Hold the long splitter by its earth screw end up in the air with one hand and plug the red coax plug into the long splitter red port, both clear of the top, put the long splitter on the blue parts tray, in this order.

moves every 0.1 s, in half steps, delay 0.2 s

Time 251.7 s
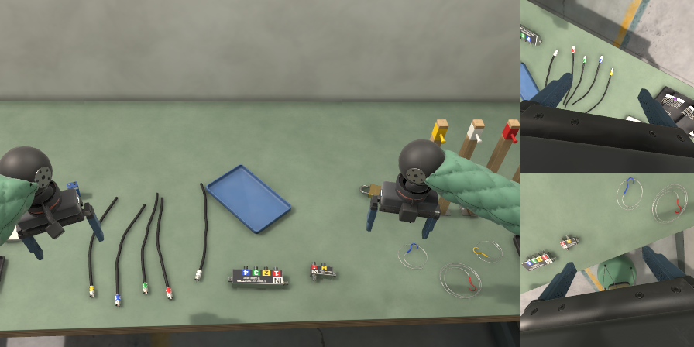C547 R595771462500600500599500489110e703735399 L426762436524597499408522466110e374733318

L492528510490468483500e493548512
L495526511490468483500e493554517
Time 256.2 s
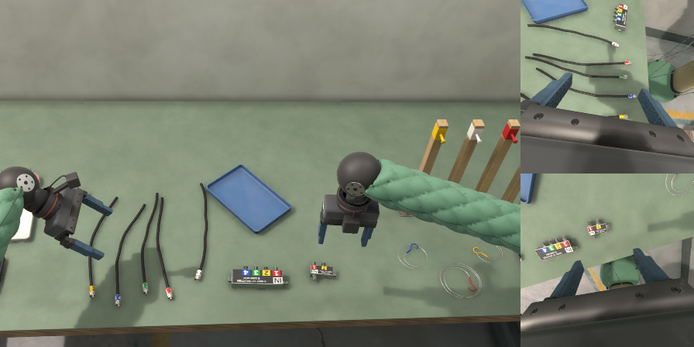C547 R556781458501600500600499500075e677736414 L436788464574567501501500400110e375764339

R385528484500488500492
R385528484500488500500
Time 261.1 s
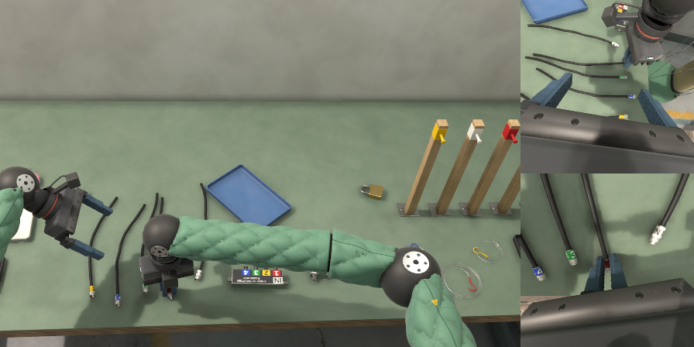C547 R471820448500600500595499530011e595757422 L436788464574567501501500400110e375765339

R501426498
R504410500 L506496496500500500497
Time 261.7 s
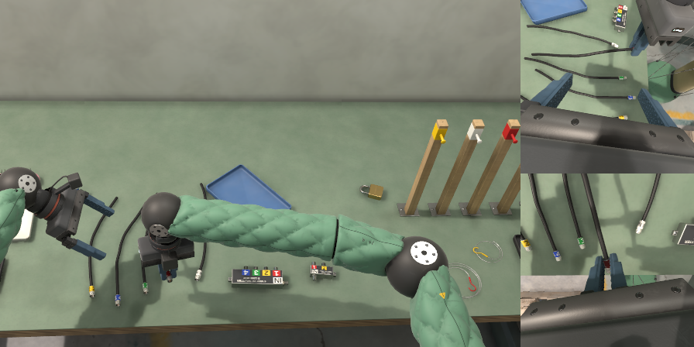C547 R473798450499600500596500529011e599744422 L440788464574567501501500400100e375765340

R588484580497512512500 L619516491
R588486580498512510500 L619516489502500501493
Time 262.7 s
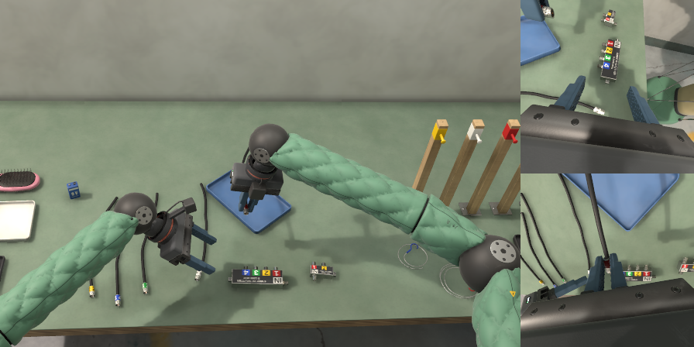C547 R517789493479598499598521506011e637749425 L502800460574567501502500400070e384776362

R536492533500506504500e500512500 L518534494500500500500
R525492519501504503500e493508501 L505524498500500500497
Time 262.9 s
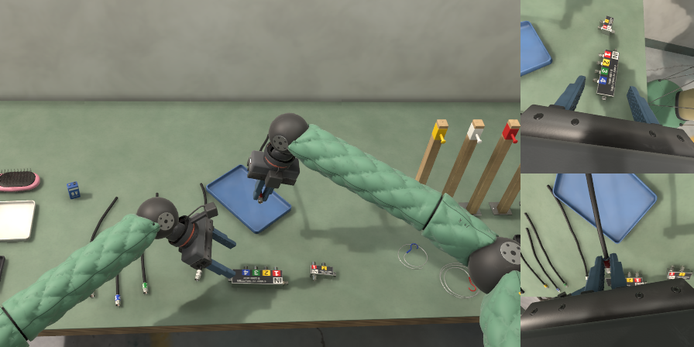C547 R525788500475597500597525503011e640750425 L510805459574567501502500400070e386778364

R512496507 L501512498500500500497
hold
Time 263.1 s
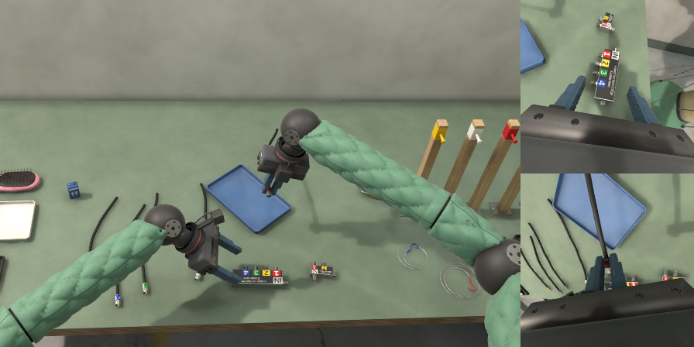C547 R527787503474597500597526501011e641750425 L510807459574567501502500400070e386779364

R501496498 L501496498
hold
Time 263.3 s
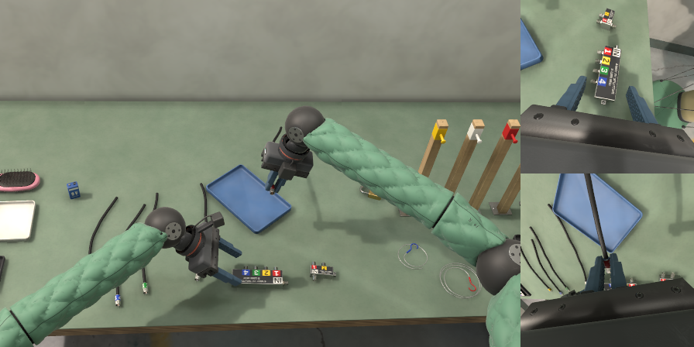C547 R528788504474597501597526501011e642750425 L511808459574567501502500400067e386779364

R502496496
hold
L503498497
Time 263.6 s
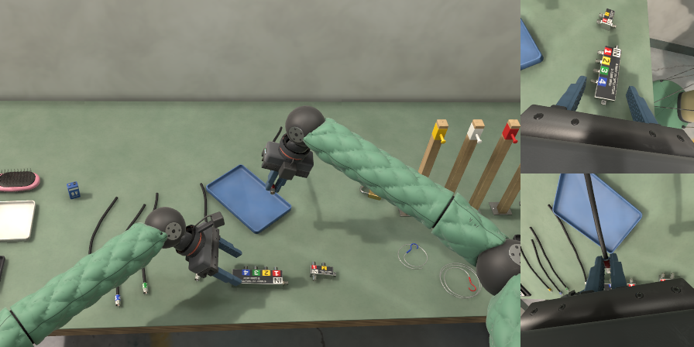C547 R528788503474597501597526501011e641750425 L510808459574567501502500400067e386779364

hold
hold
L503510497
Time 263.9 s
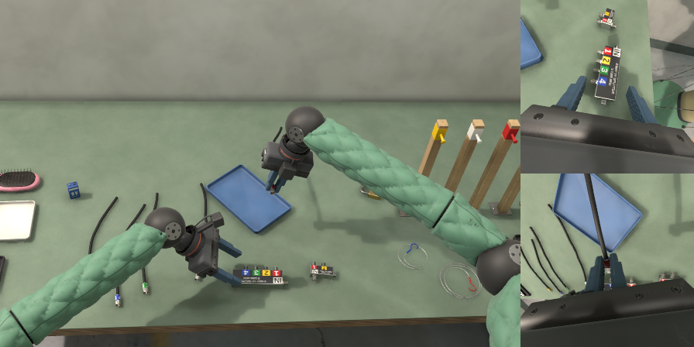C547 R528788503474597501597526501011e642750425 L511809459574567501502500400067e386779364

L506524496
L509528495
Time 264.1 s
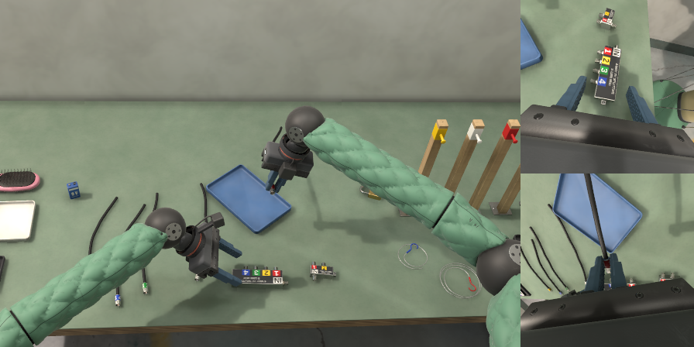C547 R528788503474597501597526501011e641750425 L511809459574567501502500400067e386779364

L506524496
L503520497
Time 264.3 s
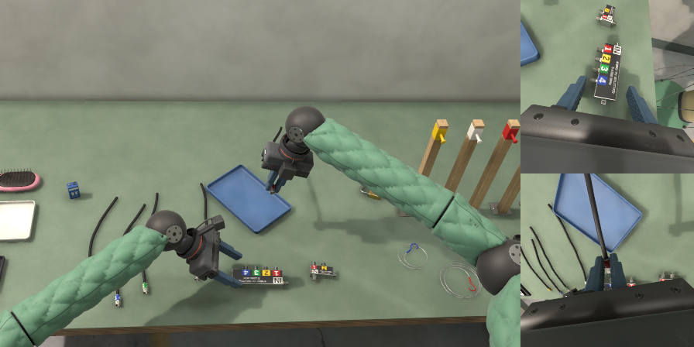C547 R528788503474597501597526501011e642750425 L512813459574567501502500400067e386781364

L501516498
R501496498
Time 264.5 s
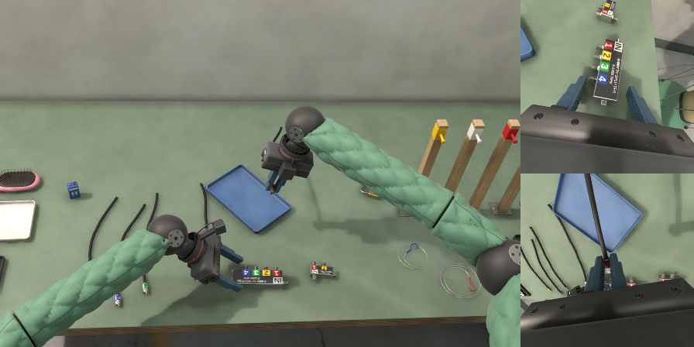C547 R528788504474597501597526501011e642750425 L512815458574567501502500400067e386781364

L501498498
L501496498502500501460
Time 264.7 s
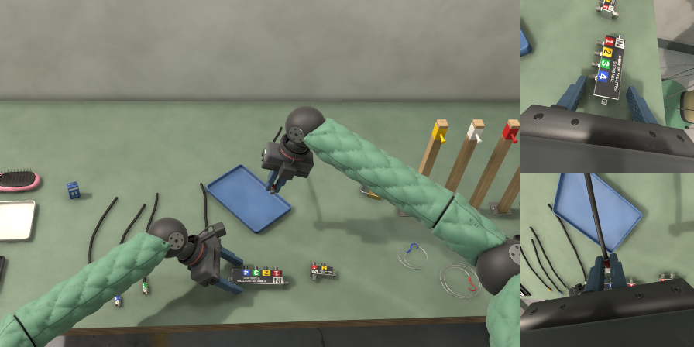C547 R528788504474597501597526501011e641750425 L512817458574567501502500400067e386782364

L503496499502500501460
L503496497500500500460
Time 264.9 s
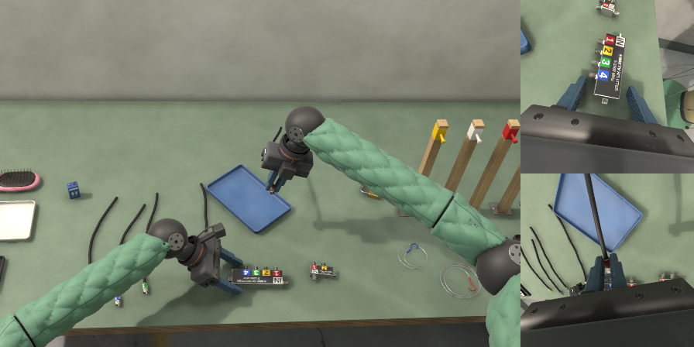C547 R528788504474597501597526501011e641750425 L512817458574567502502500400067e386782364

L502496496500500500460
L501498498500500500460
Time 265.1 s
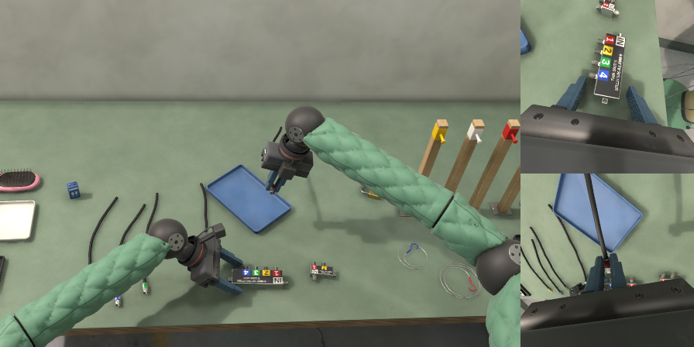C547 R528787504474597501597526501011e641750425 L512817458574567502502500400050e386782364

hold
hold
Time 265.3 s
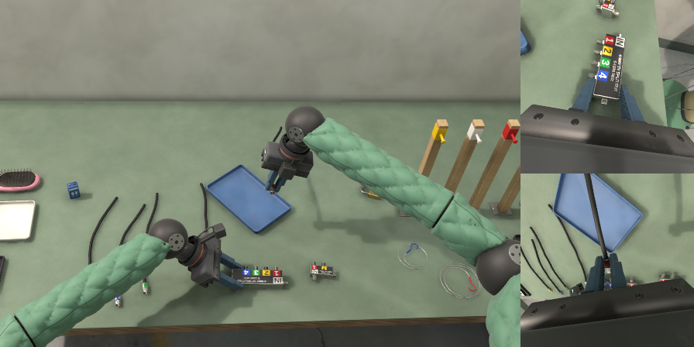C547 R528787504474597501597526501011e641750425 L512817458574567501502500400039e386782364

hold
L502474501
L500448504e508488516
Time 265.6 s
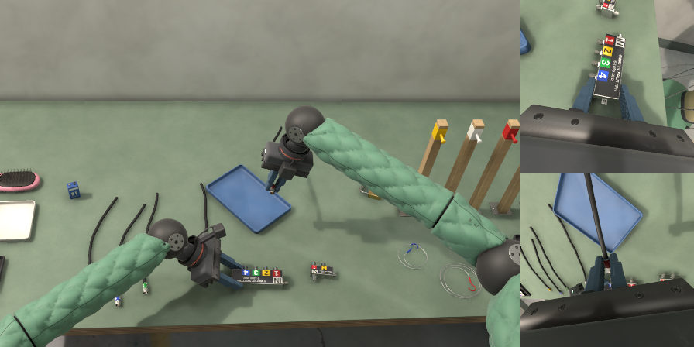C547 R528788504474597501597526501011e641750425 L512817458574567501502500400039e386782364

L498422514
L497410529
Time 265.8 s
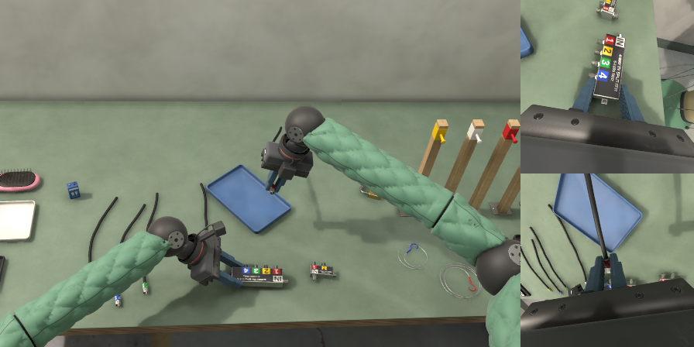C547 R528787504474597500597526501011e641750425 L511810460574567501502500400039e386780365

L492412555
R502496496 L490420576
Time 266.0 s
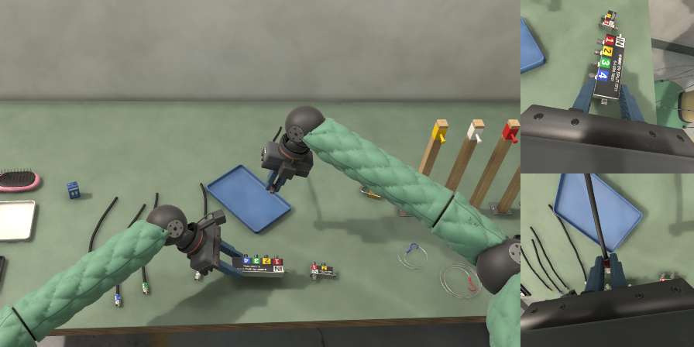C547 R528787504474597501597526501011e642750425 L511803462574567501502500400039e387778367

R503498488499500502500 L491436574
R502496479 L491448563
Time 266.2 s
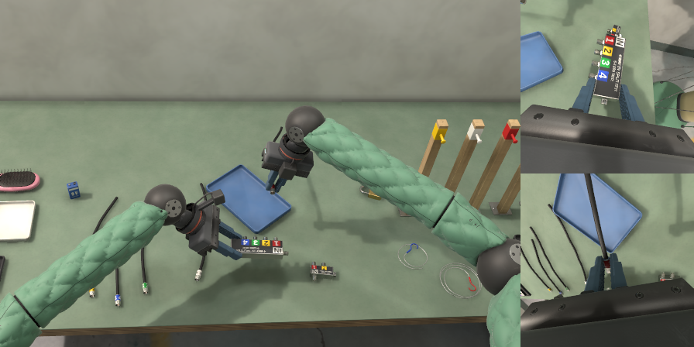C547 R528788503474597500597526501011e642750425 L509793473574567501502500400039e391778373

R502494475 L495462543
R501494477498498499500 L498472525
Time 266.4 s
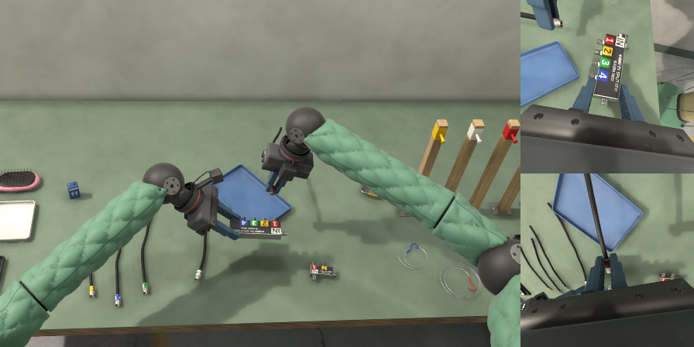C547 R528788502474596500596526501011e643750425 L508789478574567501502500400039e394778378

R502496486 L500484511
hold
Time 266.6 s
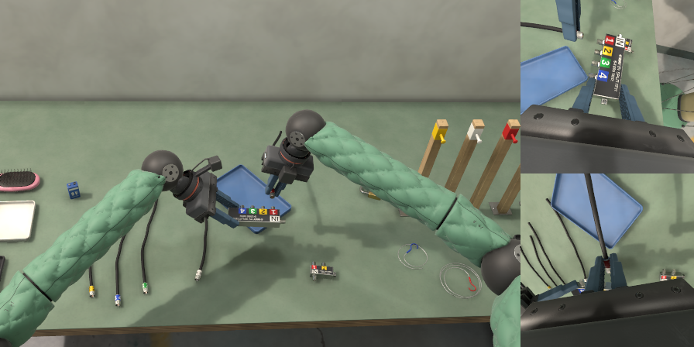C547 R528787499474597499597526502011e644750425 L508786482574567501502500400039e395777380

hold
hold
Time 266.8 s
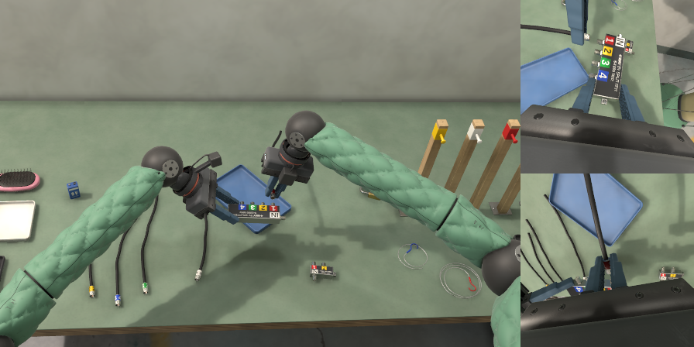C547 R528787499474597499597526502011e644750425 L507786482574567501502500400039e396777381

L502496496500502500500
R502496494
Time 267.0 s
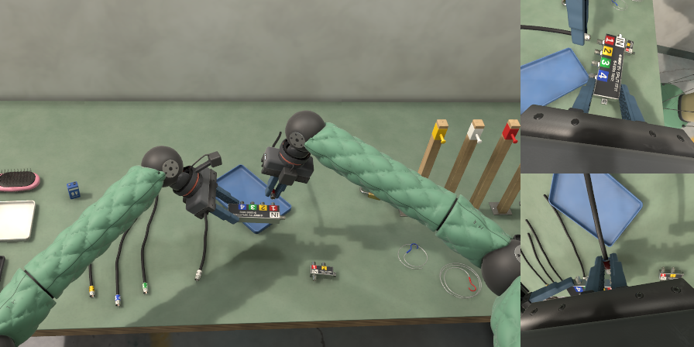C547 R528788499474597499597526502011e644750425 L508786482574567501502500400039e396777381

R503498493502502501500
R503500488
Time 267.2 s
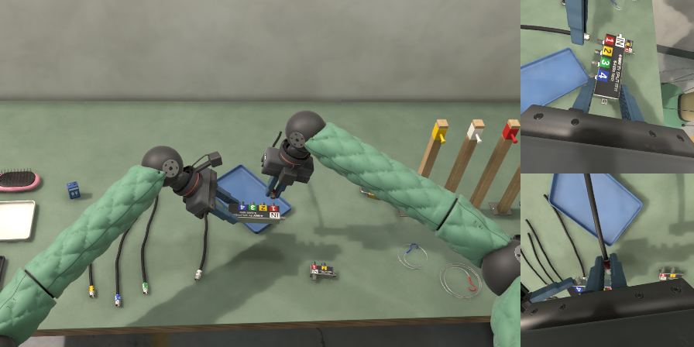C547 R528788499474597499597526502011e644750424 L508786482574567501501500400039e396777381

R502498486
R501498487
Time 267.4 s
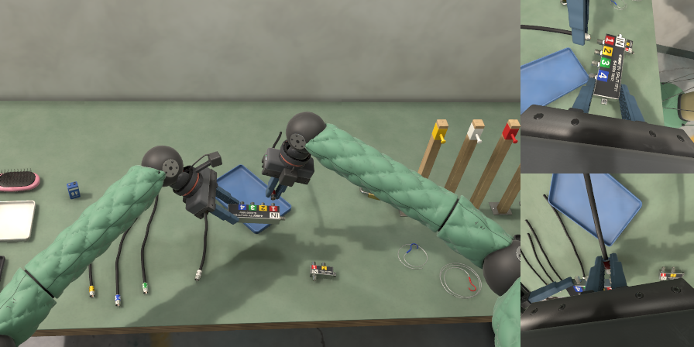C547 R528788498474597500596526501011e646751424 L508786482574567501501500400039e396777381

hold
hold
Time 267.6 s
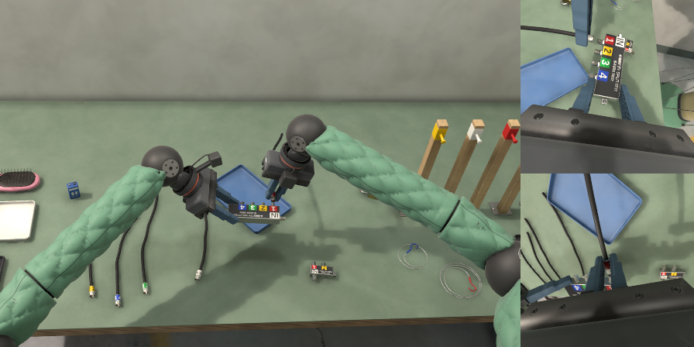C547 R528788497474596500596526501011e646751424 L508786482574567501501500400039e396777381

R502496496
hold
hold
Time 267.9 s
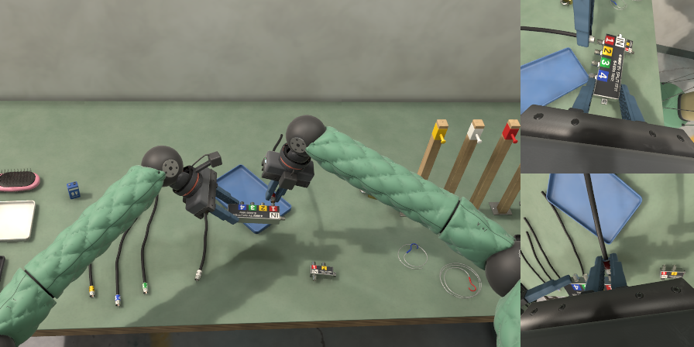C547 R528788496474597500597526501011e646751424 L507786482574567501501500400039e396777381

hold
R502496494
R501496492
R502498490
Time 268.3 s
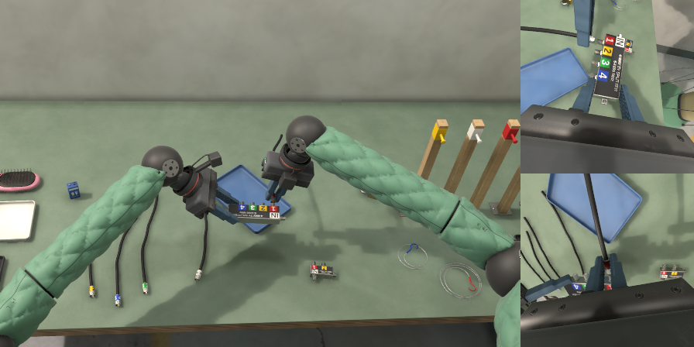C547 R528788496474597500596526501011e646751424 L508786482574567501501500400039e396777381

R502498490 L503496499500498500500
R502496490 L503496499500496500500
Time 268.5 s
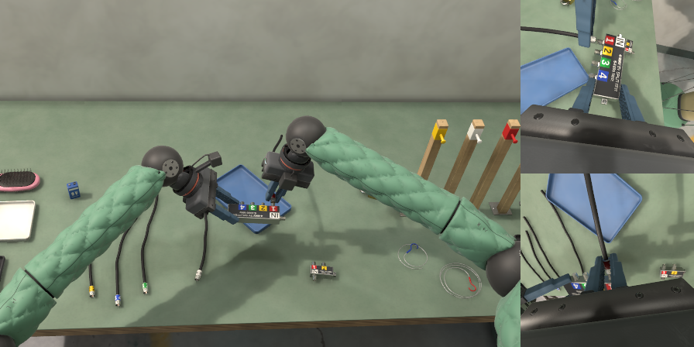C547 R528788495474597500597526501011e647751424 L508786482574567501501500400039e396777381

R501496487
hold
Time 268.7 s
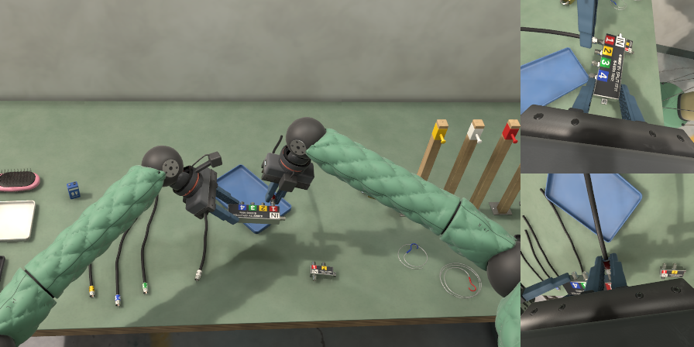C547 R528788495474597500597526501011e647751424 L508786482574567501501500400039e396777381

hold
L501496503503494499500
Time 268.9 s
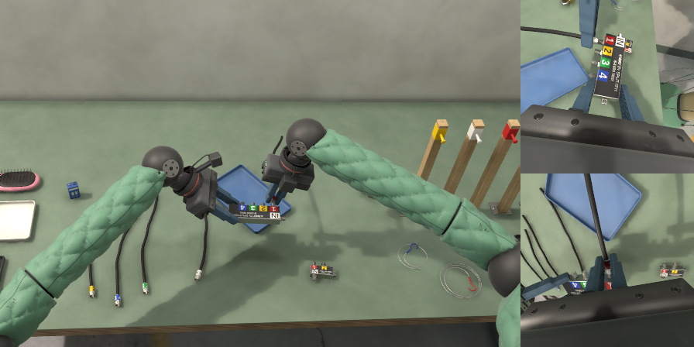C547 R528788494474597500597526501011e648751424 L508786482574567500501499400039e396777381

hold
hold
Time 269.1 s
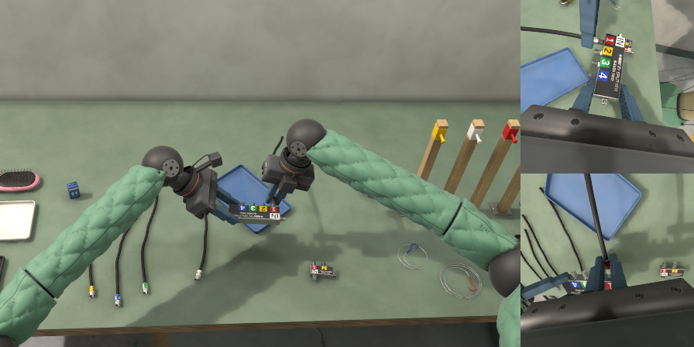C547 R528788494474597500597526501011e648751424 L508786482574567500501499400039e396777381

R499494491501500524500
R498494490499500549500
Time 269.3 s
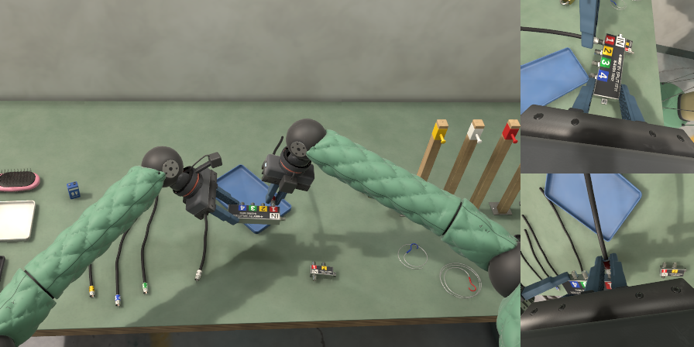C547 R528788494474597500597526501011e648751424 L508786482574567501501500400039e396777381

R500496489497500568500e570620484 L506496502500492500500
R496496490498500577500e567644474
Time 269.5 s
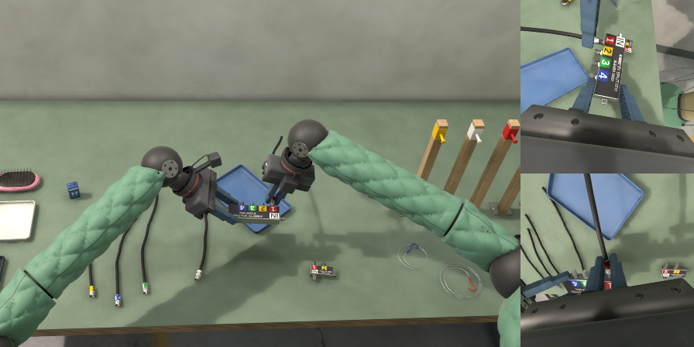C547 R528788494463593501593537501011e655759423 L507786482574567500501500400039e396777381

R496494490500500572500e547644472 Le502496501
R495492491500500556500e522618474
